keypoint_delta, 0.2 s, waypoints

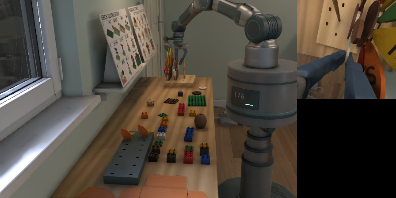R 178 469 2136, -4 99 -13, -98 -1 21, 4. Base. Camera 569, -1 31 95, 100 4 0

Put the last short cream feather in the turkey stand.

R501500500506500498491499502 B500500500
